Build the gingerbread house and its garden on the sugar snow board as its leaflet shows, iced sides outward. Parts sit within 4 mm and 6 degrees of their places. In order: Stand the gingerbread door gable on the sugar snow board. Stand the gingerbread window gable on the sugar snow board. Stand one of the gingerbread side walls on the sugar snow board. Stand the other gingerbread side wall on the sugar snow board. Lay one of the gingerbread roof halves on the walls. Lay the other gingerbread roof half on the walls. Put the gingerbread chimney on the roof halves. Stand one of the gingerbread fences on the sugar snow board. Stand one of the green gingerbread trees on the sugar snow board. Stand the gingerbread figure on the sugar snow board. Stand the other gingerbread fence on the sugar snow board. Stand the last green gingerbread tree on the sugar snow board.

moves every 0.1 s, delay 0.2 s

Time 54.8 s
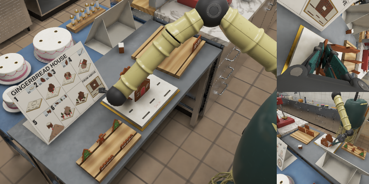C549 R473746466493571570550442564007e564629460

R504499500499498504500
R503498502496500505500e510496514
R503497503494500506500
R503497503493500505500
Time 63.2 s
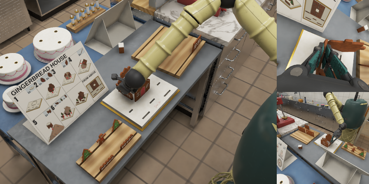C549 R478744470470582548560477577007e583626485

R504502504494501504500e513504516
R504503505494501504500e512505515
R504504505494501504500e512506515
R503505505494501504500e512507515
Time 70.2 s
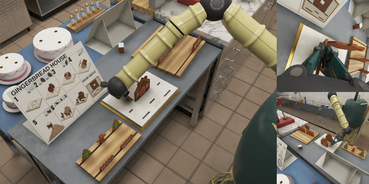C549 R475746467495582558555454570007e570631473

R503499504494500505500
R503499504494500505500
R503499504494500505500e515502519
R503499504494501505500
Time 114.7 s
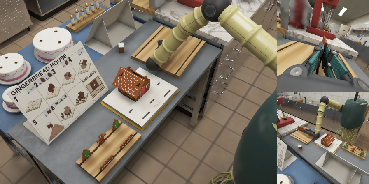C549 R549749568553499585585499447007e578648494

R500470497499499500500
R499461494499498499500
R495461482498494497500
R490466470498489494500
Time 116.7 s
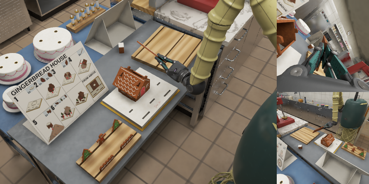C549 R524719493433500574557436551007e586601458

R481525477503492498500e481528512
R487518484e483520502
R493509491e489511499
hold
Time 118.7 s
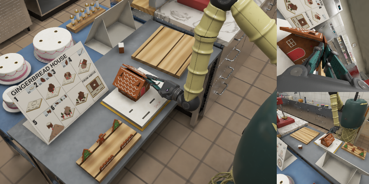C549 R512735477422500563545430555007e576619470

R500501499
R500501499
hold
hold
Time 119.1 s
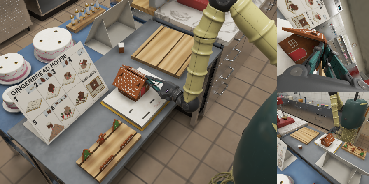C549 R511735476422500563545430555007e575620470

R500500500
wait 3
R500500499500500500512
hold
hold
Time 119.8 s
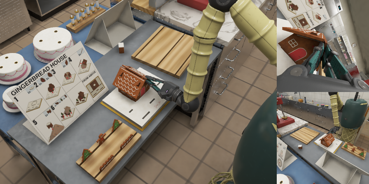C549 R511735476422500563545429555007e575620470

hold
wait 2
R505500496
R511500491500500500540
R520497486499500500540
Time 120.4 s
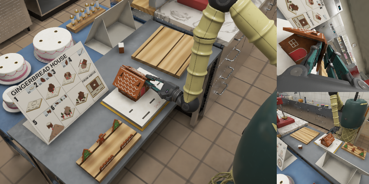C549 R511735476422500563545429555019e575620470

R527494486499499500540e505492499
R527488497498498500531e514485502
R520484513496498500500e526478510
R511483533492497499500e543471520
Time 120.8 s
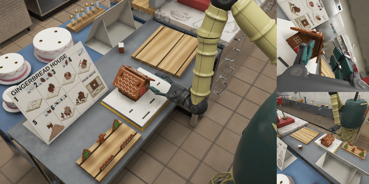C549 R521734471422501562544430556065e576619470

R503484548489495498500e556468527
R496487557486494497500e565470531
R492491559484493496500e569477533
R489494560483492495500e568485534
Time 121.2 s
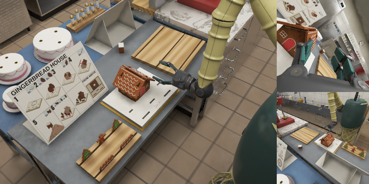C549 R524727490418512556538439569068e599605481

R487496560483492494500e564493533
R485499559484491493500e558502534
R484501559484491492500e554511535
R483502559484492491500e549520538
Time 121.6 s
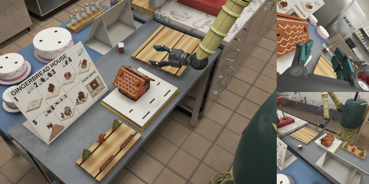C549 R519725512414528543527453584068e620602492

R482504558484492490500e545532541
R480506558485492490500e540545545
R479509557486492490500e534559548
R477512555486492489500
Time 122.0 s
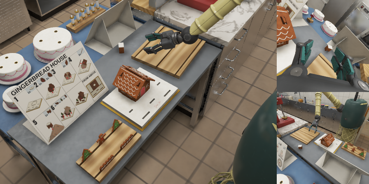C549 R511727536415547524511471595068e640610508

R475516552487492489500
R470521546489493490500e482564527
R465527539490494491500e462557516
R460532527493496493500e453551507
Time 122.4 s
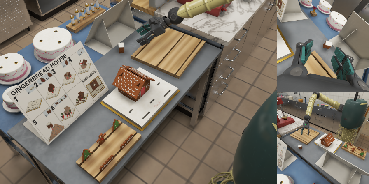C549 R500733559423564504497490599068e648637527

R462534516496497496500
R470528507498499498500
R479519502
R487509498
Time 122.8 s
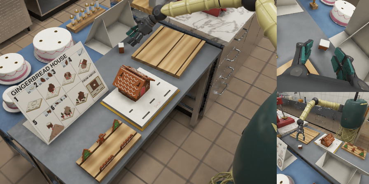C549 R485747569430571493490500599068e631659531

hold
hold
hold
hold
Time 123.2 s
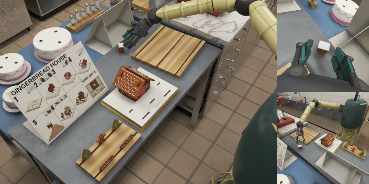C549 R481750569430571493490500600068e624664530

hold
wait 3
R496504500
R493509501
R486515501500499500500
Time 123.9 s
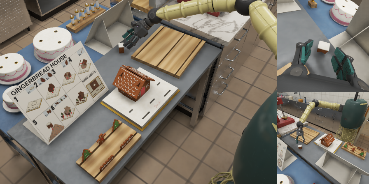C549 R480750569430571493490500600068e624664530

R481519499
R483517498
R489510498
R495504499
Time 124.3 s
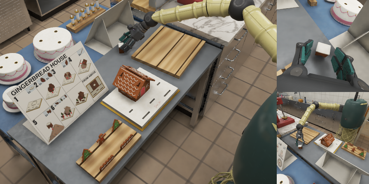C549 R474758569430571492489500599068e616672528

R498502499
hold
R499500500500500500472
hold
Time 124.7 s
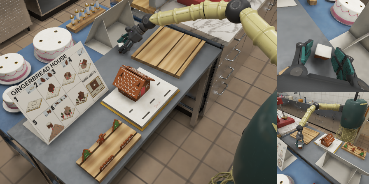C549 R472759569430571493489500599068e615673528

hold
R500500499
hold
hold
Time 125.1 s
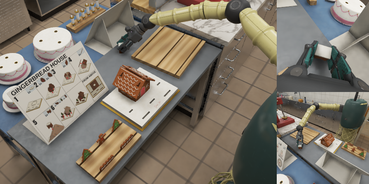C549 R472759569430571492489500599041e614673528

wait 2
Re495493497
Re489485493
Re488483491
Re488486492
Re488487492
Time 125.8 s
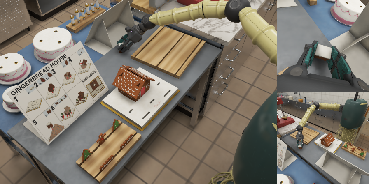C549 R472759569430571492489500599041e612670526

Re486485490
Re486485489
Re485487489
Re485488489
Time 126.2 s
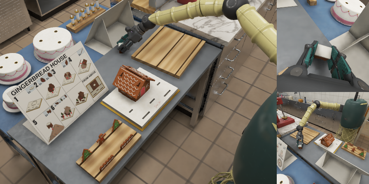C549 R472759569429570492489500599041e608664523

Re485488488
Re484489488
Re484490487
R500500499e483490486
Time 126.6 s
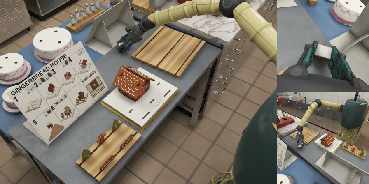C549 R472759569429570492489500599041e602659518

Re483490485
R499497499e485491487
R500491499
R501483494
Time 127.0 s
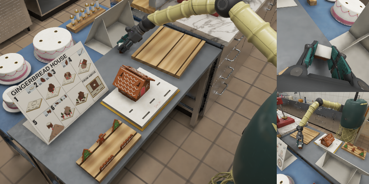C549 R472759569429570492489500599041e595655512

R504474485500502500500
R506467473500505500500
R508463461500509499500
R509463453500512499500
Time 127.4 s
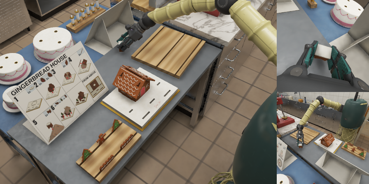C549 R473753566429570493491500600041e595647509

R510465449500515500500
R511468448500516500500
R512471447500516499500
R511473445499517499500
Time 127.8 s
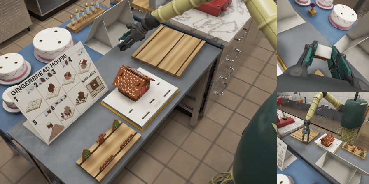C549 R477737548429570506508500600041e602623501

R511475444499517499500
R512476444500517499500
R512478444500517500500
R512480442500516500500e493467448
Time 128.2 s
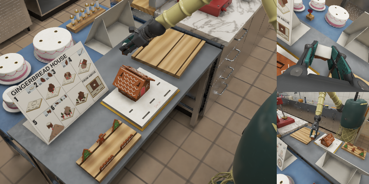C549 R482725525433571523533500594041e608604487

R512484441500515499500e489468440
R510488443500513499500e489475445
R509496449499509499500e492484460
R507505463499505500500e493493477
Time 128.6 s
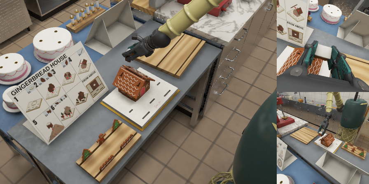C549 R488716501440570539554500584041e607591468

R504512479e494503499
R501512490e497508513
R500508497e499506511
Re499503505
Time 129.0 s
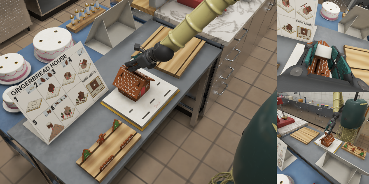C549 R492717484444570544562500579041e605587458

hold
hold
hold
hold
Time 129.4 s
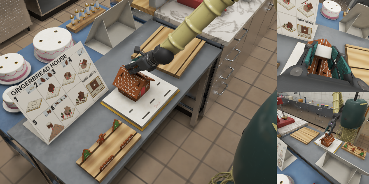C549 R492719484444571544562500579041e604588461

hold
hold
R501501499501500500500
R502502500501500501500
R501503500
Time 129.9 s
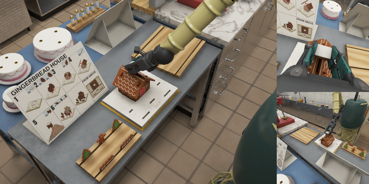C549 R492719484444571544562500579041e604589461

R500504500
R500504500
R500503499
R500502500
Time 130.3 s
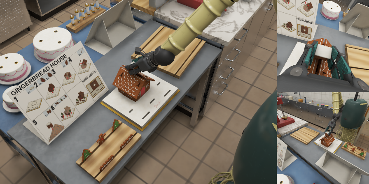C549 R492721484444570544562500579041e604590463

R500502500
hold
hold
hold
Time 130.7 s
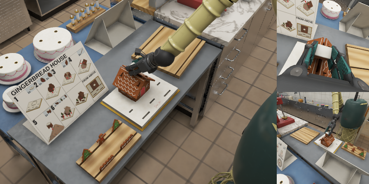C549 R492722484444570544562500579041e604590463

R500500500501500500518
hold
hold
hold
hold
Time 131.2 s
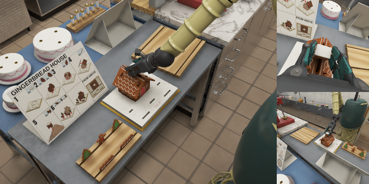C549 R492722484444569545562499579059e603591463

hold
R504495496
R509489492
R516480484
R520474477500498500467
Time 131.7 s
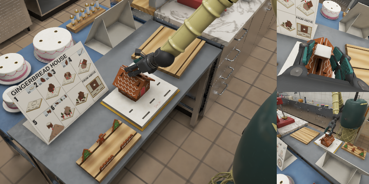C549 R493721483444569545562499579059e604590463

R515478467499494500500
R506486458499489499500e515487486
R494498452499483498500e505496495
R487506449499477498500e498504507
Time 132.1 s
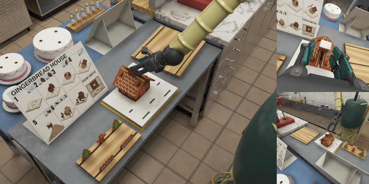C549 R500712474442569542558500581045e613582458

R484510449499474499500e494510517
R483510450499473499500e491513520
R483511450499472498500e488515518
R483511450499472498500e486515515
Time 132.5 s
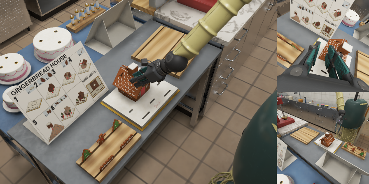C549 R496713453433571523531499595026e613583458

R483511450500472498500e483516511
R484511451500472499500e480516507
R484511451499472499500e477515502
R484511450499472498500e474516499
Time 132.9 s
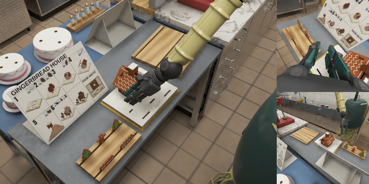C549 R489718431432573495492499600026e606588463

R483513451500472498500e471518496
R482515452500472499500e468521494
R481521455501473499500e463526494
R480528457500475499500e459532493
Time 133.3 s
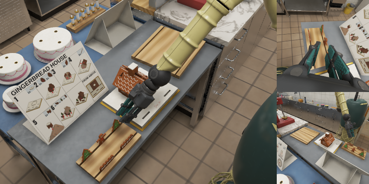C549 R483723410442575469453500588026e595594460

R479534462500480499500e458536493
R479535468500486500500
R484528476500492500500
R490520485
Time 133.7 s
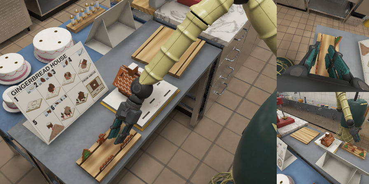C549 R474736390459577451424500565026e575610454

R495510493
hold
hold
hold
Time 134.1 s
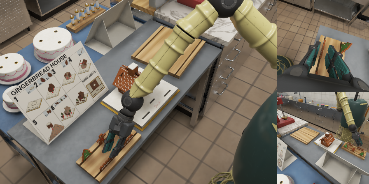C549 R470743384461577449421501561026e570615452

hold
R497503500
R495506499
R493511495
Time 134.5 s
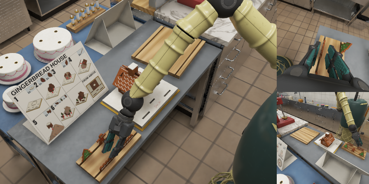C549 R470743384461577449421500561026e570615453

R492516491500501501500
R491519488
R490518488
R492513491
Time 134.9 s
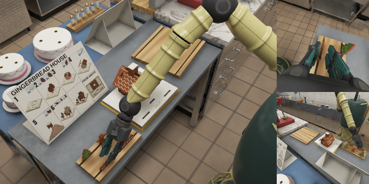C549 R467749382460576449421500562026e566619452

R496508494
R498503498e498505503
R500502499e499505504
Re500502503
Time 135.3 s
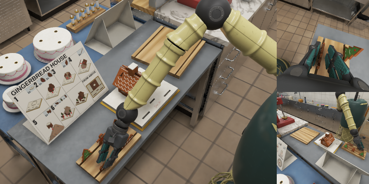C549 R464754378460576449421500562026e562625450

hold
hold
R500500500500500500482
hold
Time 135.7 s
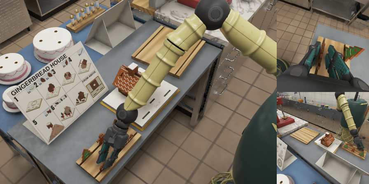C549 R464754378460576449421500562026e562626451

hold
hold
hold
hold
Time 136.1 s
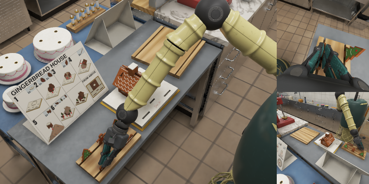C549 R464754378460576449421500562007e562626451

R500492500
R500484501
R501471502
R504461505501500501500
